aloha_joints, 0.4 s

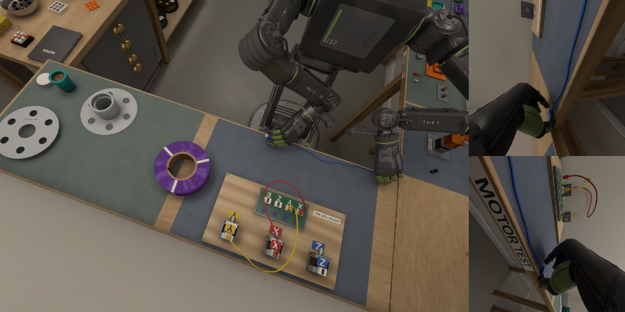R joints 100 8 -124 116 55 -107 96, 420 -125 11, 6 -69 -72, 100 3 5, 15, tips 15 26 124, 14 69 126, 6 43 74, -10 40 66, -22 39 59. L joints 87 51 -115 131 24 -105 69, 418 307 11, 5 69 -72, -100 3 -5, 15, tips 15 -27 125, 14 -69 126, 7 -44 74, -9 -40 66, -21 -39 60. Torso joints 369. Base. Camera 798 -187 717, -35 -5 -94, -33 94 7
[1.527, 0.894, -2.010, 2.288, 0.413, -1.832, 1.206, 0.15, 0.015, -0.027, 0.125, 0.014, -0.069, 0.126, 0.007, -0.044, 0.074, -0.009, -0.040, 0.066, -0.021, -0.039, 0.060, 1.738, 0.133, -2.160, 2.021, 0.963, -1.863, 1.668, 0.16, 0.015, 0.026, 0.124, 0.014, 0.069, 0.126, 0.006, 0.043, 0.074, -0.010, 0.040, 0.066, -0.022, 0.039, 0.059, 0.369, 0.000, 0.000, 0.000]

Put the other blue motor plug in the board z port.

[1.526, 0.896, -2.011, 2.286, 0.415, -1.829, 1.204, 0.00, 0.015, -0.034, 0.125, 0.015, -0.060, 0.126, 0.007, -0.044, 0.074, -0.009, -0.040, 0.066, -0.021, -0.039, 0.060, 1.736, 0.135, -2.162, 2.020, 0.964, -1.858, 1.665, 0.00, 0.015, 0.031, 0.124, 0.016, 0.058, 0.125, 0.006, 0.043, 0.074, -0.010, 0.040, 0.066, -0.021, 0.039, 0.059, 0.369, 0.000, 0.000, 0.000]
